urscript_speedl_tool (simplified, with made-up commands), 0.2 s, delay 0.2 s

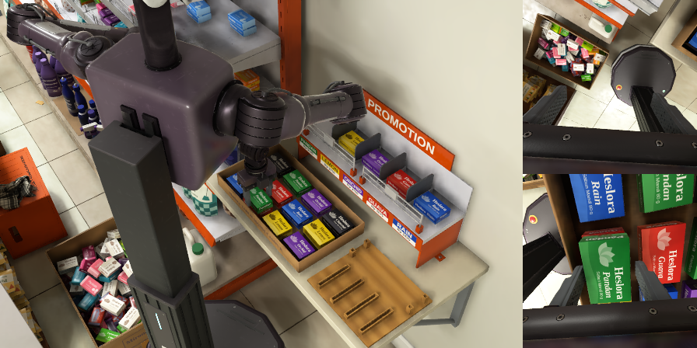R -77 1363 1226, 0 100 0, 85 0 52, 65. L -387 1182 1376, 0 100 0, 86 0 -52, 110. Base. Camera 2240, -4 72 70, 100 5 0

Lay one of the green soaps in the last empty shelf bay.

right: speedl(in_tool([0.001, -0.003, -0.001, 0.00, 0.00, 0.00]), a=5)
right: rq_move(135)
left: speedl(in_tool([0.000, 0.000, 0.000, 0.00, 0.00, 0.00]), a=5)
left: rq_move(0)
set_base([0.000, 0.000, 0.00])
